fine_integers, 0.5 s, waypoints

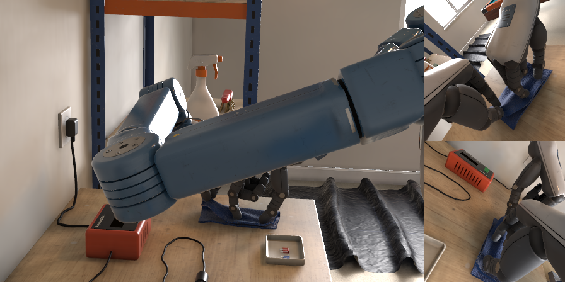R 618 74 25, 11 9 -99, 76 63 14, 20, tips 21 41 174, 21 101 178, 9 62 105, -14 58 92, -30 56 84. L 710 130 68, 1 -7 -100, -20 98 -7, 0, tips 22 -58 176, 23 -78 178, 9 -64 89, -14 -61 80, -32 -60 73. Camera -475 1171 589, 73 -64 -24, -66 -75 3
61838,7432,2549,13067,27787,2000,1955,2136,4070,17386,2122,10116,17768,859,6194,10526,-1435,5763,9178,-3020,5574,8439,71033,13033,6779,-3172,31213,-1101,0,2188,-5766,17579,2302,-7845,17772,941,-6427,8932,-1444,-6104,7992,-3155,-5950,7268

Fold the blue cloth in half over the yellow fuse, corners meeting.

61631,7155,2086,13085,27794,1992,0,2244,5302,17296,2269,8516,17458,865,6173,9795,-1427,5705,8742,-2947,5677,7904,71073,13001,6796,-3175,31213,-1095,0,2289,-6999,17165,2504,-6531,17354,930,-6437,8936,-1459,-6131,7947,-3100,-5951,7277
